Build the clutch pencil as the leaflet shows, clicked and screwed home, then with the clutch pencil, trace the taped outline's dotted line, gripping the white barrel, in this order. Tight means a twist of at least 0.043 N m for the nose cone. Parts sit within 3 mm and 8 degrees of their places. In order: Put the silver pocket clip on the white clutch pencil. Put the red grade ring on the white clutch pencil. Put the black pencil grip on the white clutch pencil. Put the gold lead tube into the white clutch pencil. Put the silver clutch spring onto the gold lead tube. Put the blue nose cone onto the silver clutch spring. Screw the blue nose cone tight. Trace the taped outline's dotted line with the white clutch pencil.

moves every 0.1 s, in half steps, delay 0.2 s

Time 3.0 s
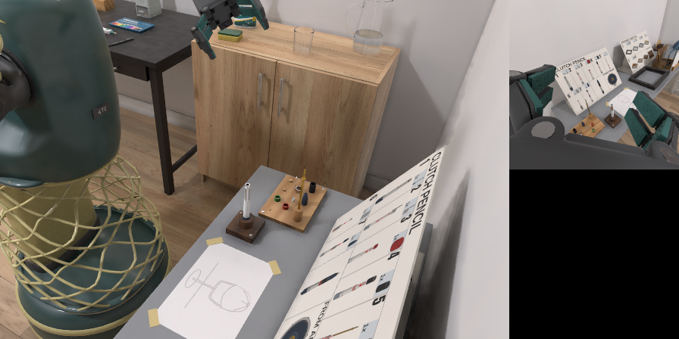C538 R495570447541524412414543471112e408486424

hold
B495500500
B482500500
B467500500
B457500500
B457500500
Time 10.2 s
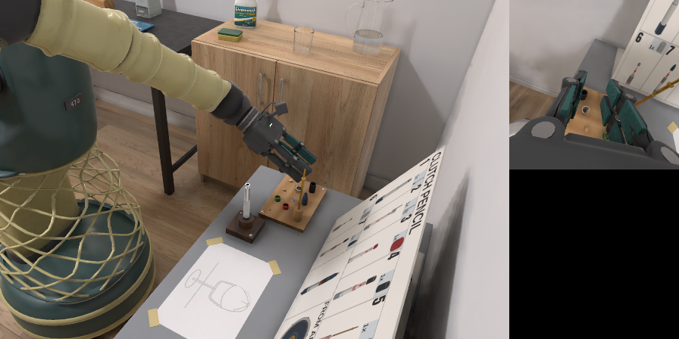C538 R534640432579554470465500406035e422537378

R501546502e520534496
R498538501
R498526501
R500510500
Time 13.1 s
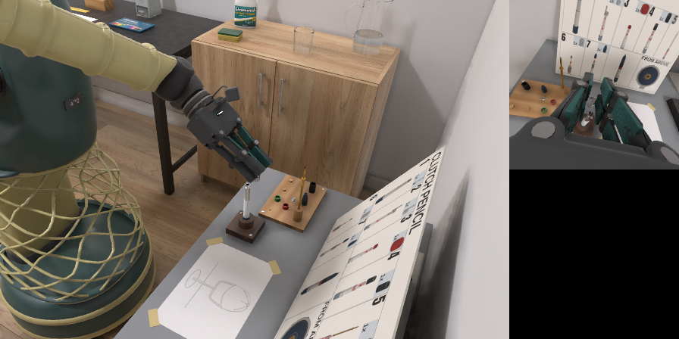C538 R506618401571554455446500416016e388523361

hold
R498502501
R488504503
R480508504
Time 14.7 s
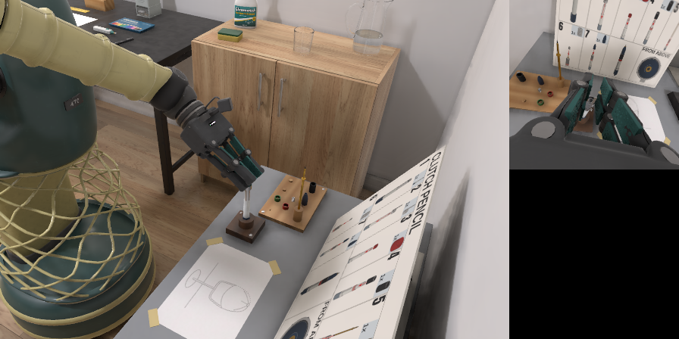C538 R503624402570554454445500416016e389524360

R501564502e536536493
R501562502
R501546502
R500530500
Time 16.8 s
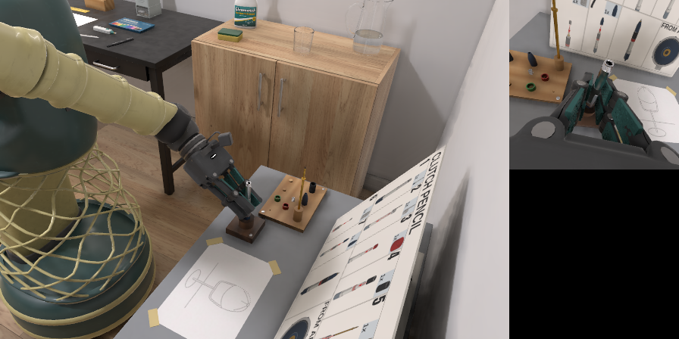C538 R503643402570554454445500416016e400535358

R500508500
hold
R500502500500500500518
hold
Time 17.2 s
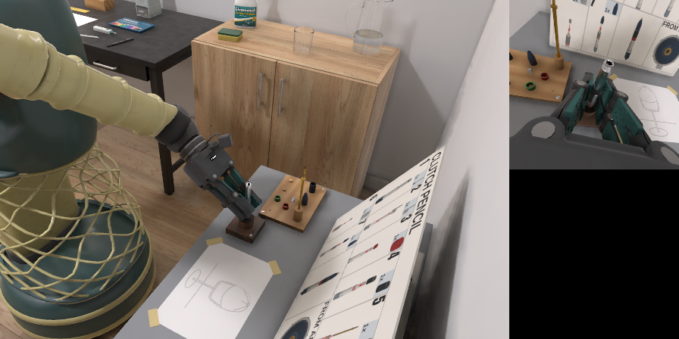C538 R503644402570554454445500416016e400536358

hold
hold
hold
hold
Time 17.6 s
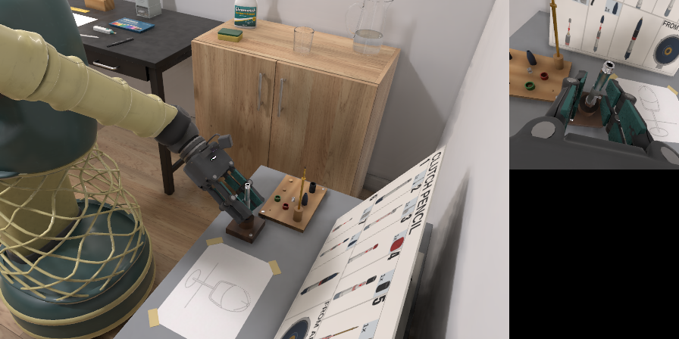C538 R503644402570554454445500416034e400536358

R489494509
R473486518
R459474531e487480506
R453470538500504500500e490476513
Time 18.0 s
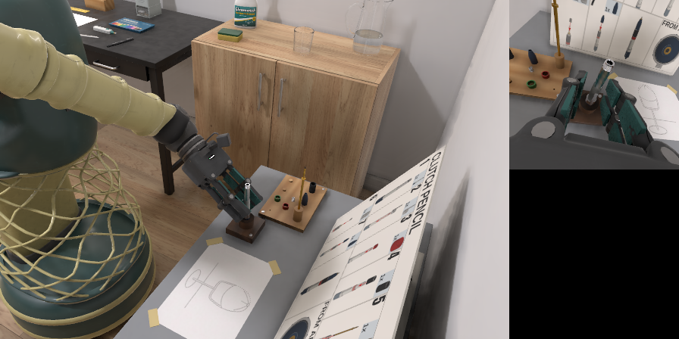C538 R501643403570554454445500416034e400535358

R477478536500512500500e518478531
R507486536501522502500e546484550
R533494536502530504500e569492564
R544494535502534504500e577500571
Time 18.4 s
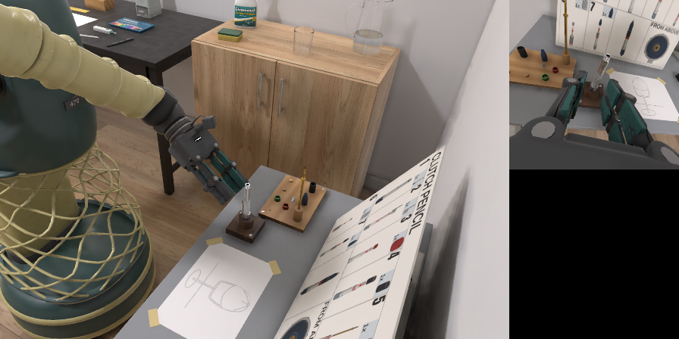C538 R494638410568554450441500420034e399531362

R548494536503536503500e577506571
R548496534503536501500e574514568
R549496531503536501500e568516566
R548498534503536501500e563520564
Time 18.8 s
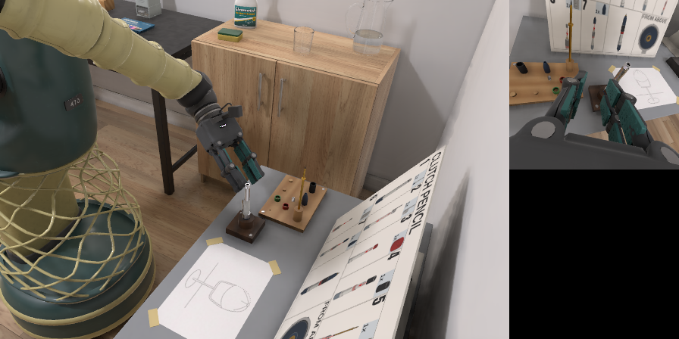C538 R504636418551557436422500438034e415530376

R548496534503536501500e560524563
R548498529503536501500e556528558
R549500518503534501500e552532549
R548508505503532501500
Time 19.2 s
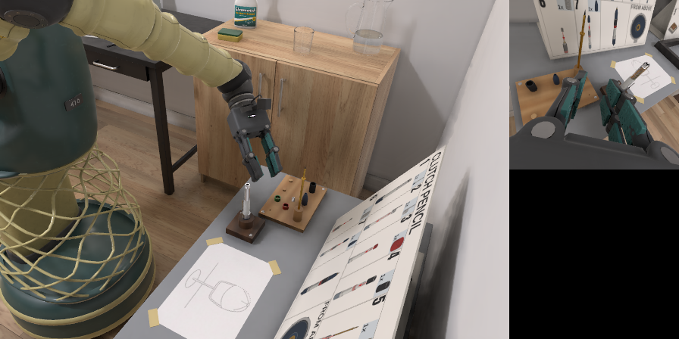C538 R514636425531559425408500461034e428535390

R543516479503526501500
R533524455502518499500e517534495
R519522453
R509516461
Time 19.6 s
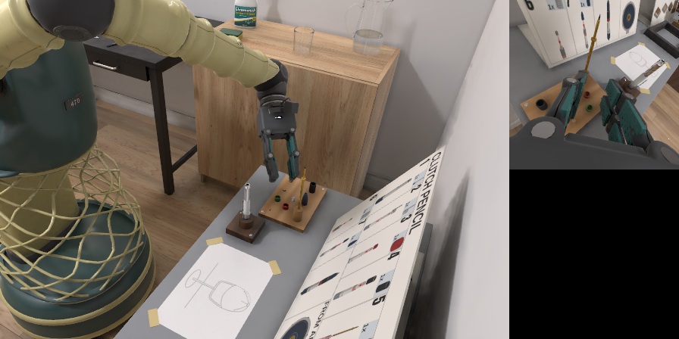C538 R524638423513560421401499483034e438542398

R503506481
R499502494500500500500
hold
hold
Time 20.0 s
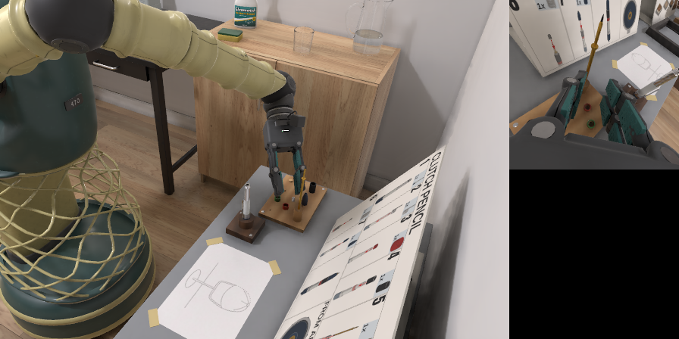C538 R526642417512561421401500485034e438545395

R501508502500500500491
R501518502
R500532500e510520498
R498538501e512524497
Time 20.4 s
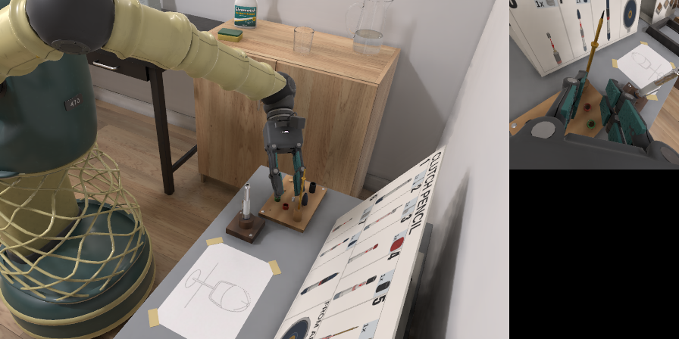C538 R526643416512561421401500485028e439545395

R498532501e509518500
R500518500e505510502
R500508500e502504499
Re502502499
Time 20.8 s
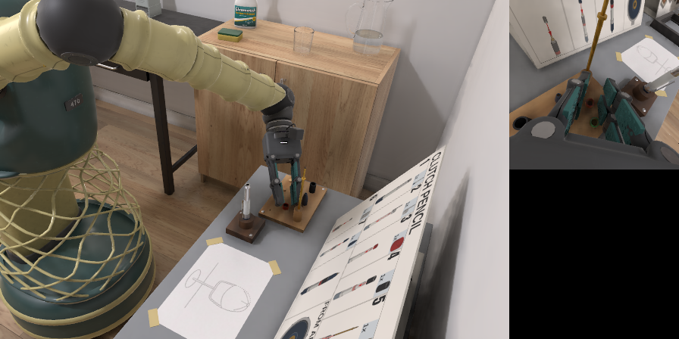C538 R526650416512561421401500485025e441550395

hold
hold
R500498500500500500475
hold
hold
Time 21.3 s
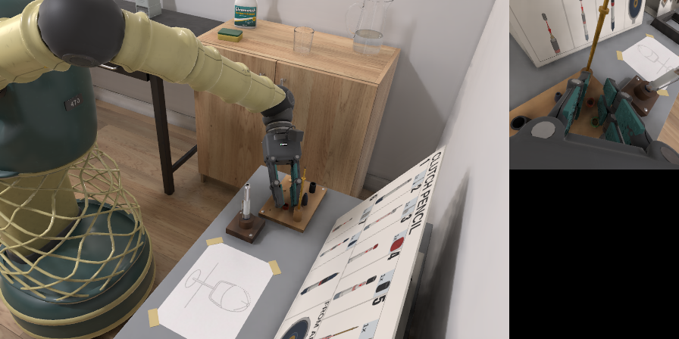C538 R526650416512561421401500485025e441550395

hold
hold
hold
R499488503
R498470501
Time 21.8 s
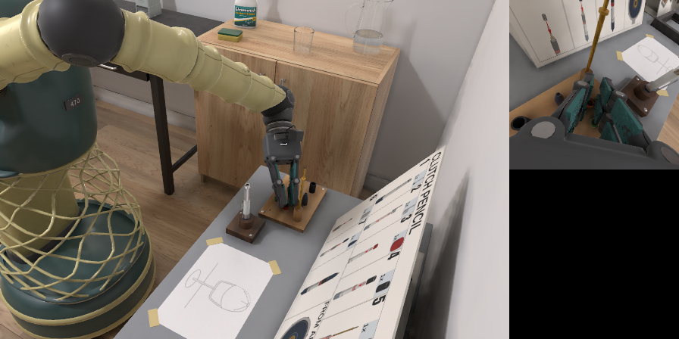C538 R526650416512561421401500485013e441550395

R494442496500498500500e476466491
R487420490500494500500e463454479
R472414475500486500500e442440462
R457420462500480500500e424436446
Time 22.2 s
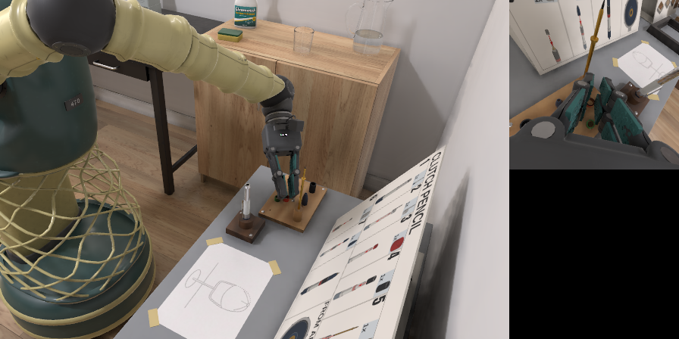C538 R524639415514561422402500483013e436543393

R445428450500476500500e409440433
R442436447500474500500e403448427
R444444452500476500500e405458432
R452452460500480500500e414468444
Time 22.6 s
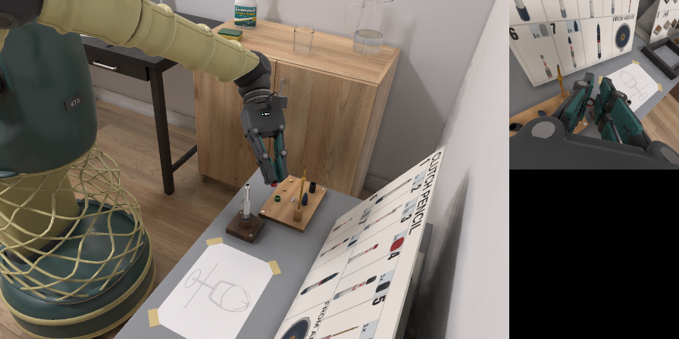C538 R514623405528561425406500465013e417530379

R468476472498486501500e445484463
R485496485
R498504495500498500500
R500502500
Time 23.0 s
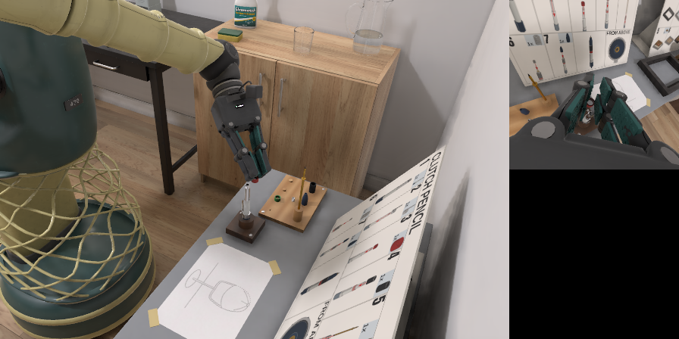C538 R506617399536560429411500455013e405526371

hold
hold
R492506508
R482510514499500503500
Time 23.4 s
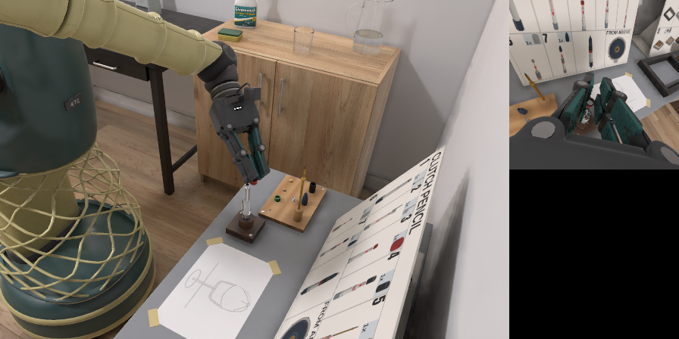C538 R506617399536560429411500455013e404526370

R484512514
R492512508
R497514503
R498514501e507510495
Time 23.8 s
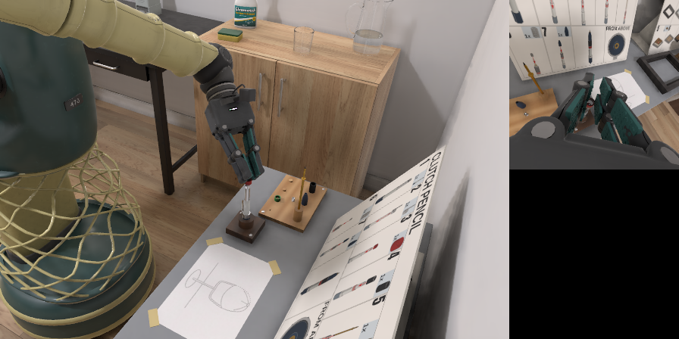C538 R503620401536560429411499455013e405525371

hold
hold
hold
R501510502
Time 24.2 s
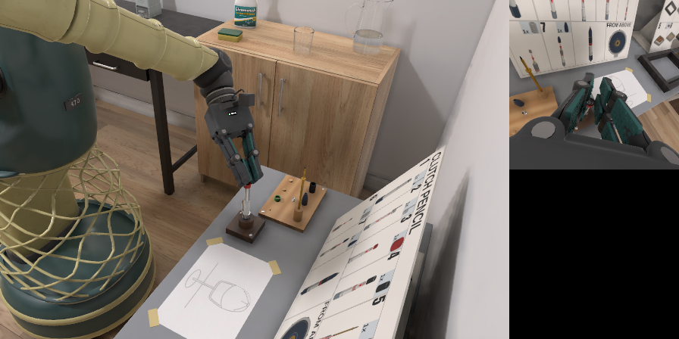C538 R503622401536561429411499455013e406527370

R501522502
R500534500
R500536500e515520495
R501528502
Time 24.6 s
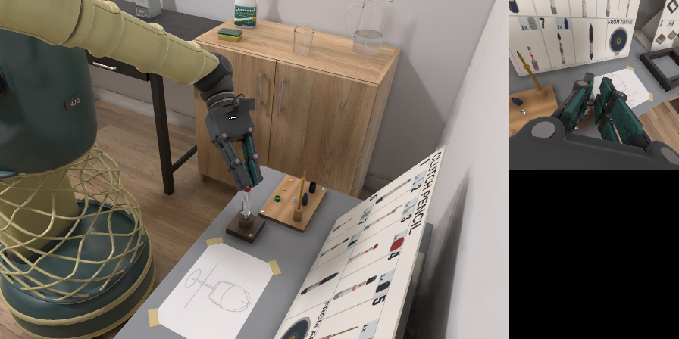C538 R503625401535561429411499455013e407528371

R500520500
hold
R501500502500500500521
hold
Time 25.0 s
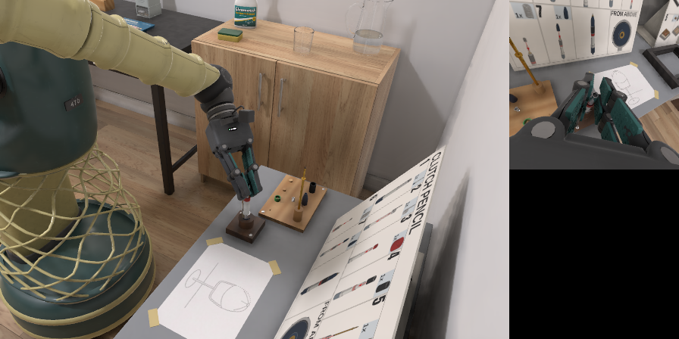C538 R503631401536560429411499455013e410531371

R500500500
hold
hold
hold
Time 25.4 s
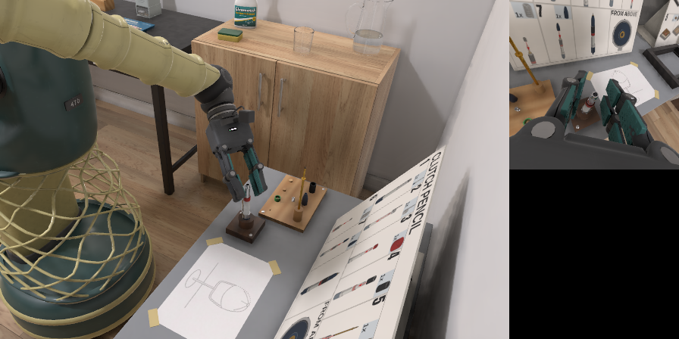C538 R503631401535561429411499455034e410531371

R495494513
R486486528
R479476546e501482517
R478472560500496500500e503482521
R496482552500488500500e504486518
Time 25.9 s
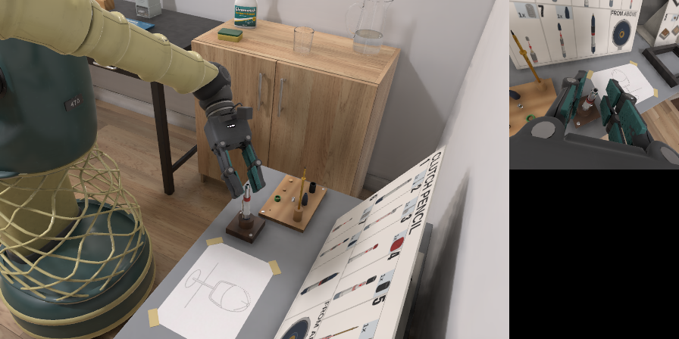C538 R502629404536561429411499455034e410529372

R519494540500480500500e505496511
R539506529500472500500e506506499
R550510524499466498500e505512491
R555512520499464498500e503516488
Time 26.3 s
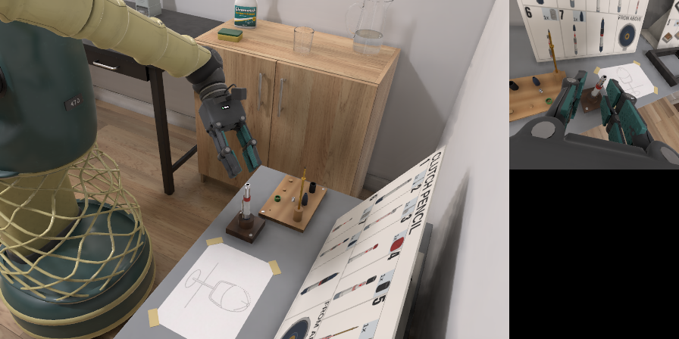C538 R502626415543560433416499445034e411527376

R555512520500464500500e503518486
R555512520500464500500e504520483
R555512522499464498500e503520481
R555514522501462497500e504524483
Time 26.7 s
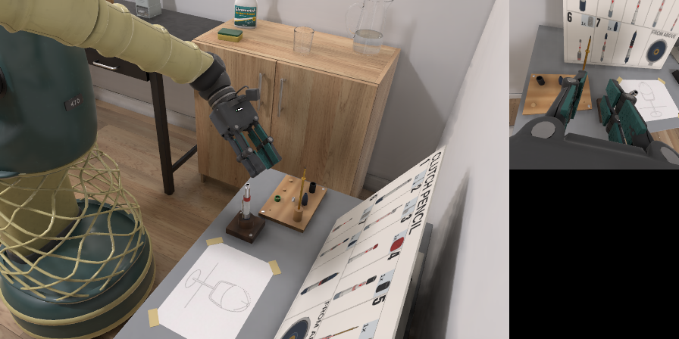C538 R512628420557560444431499428034e412530374

R555514522501462497500e500524480
R555512520499462498500e502526480
R553512521500464500500e502526480
R553512522502464499500e505528481
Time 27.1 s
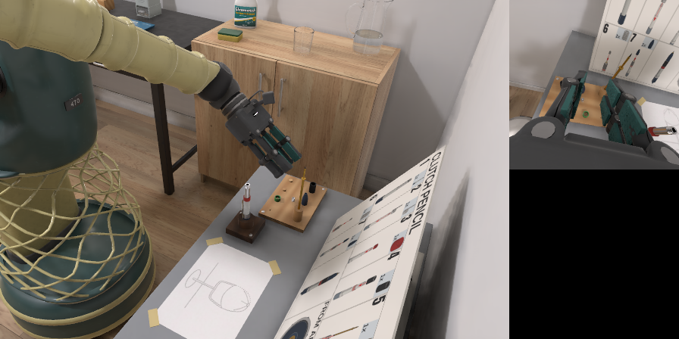C538 R524631425570559461452500412034e413534371

R555514520501464497500e505528482
R551520517501466497500e510532483
R542530516499470498500e513536485
R529534511500480500500e514536487
